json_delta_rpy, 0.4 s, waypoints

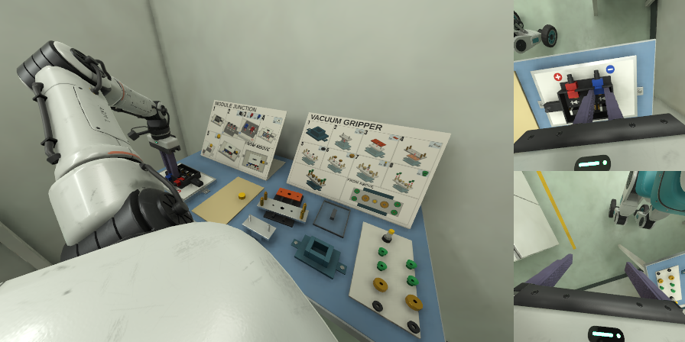R 321 -311 257, 0 0 -100, 0 100 0, 128. L 71 773 39, 0 0 -100, -48 88 0, 23. Base. Head 63 33. Camera 111 79 443, 38 75 -55, 89 -46 0

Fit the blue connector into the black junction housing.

{"right": {"position": {"x": 0.0, "y": 0.3, "z": -0.9}}, "left": {"position": {"x": -0.1, "y": 0.1, "z": -1.3}, "rotation": {"roll": 0.1, "pitch": 0.0, "yaw": -0.7}, "grip": 0.30}, "base": {"forward": -0.2, "left": -0.1, "turn_left": 0.0}}
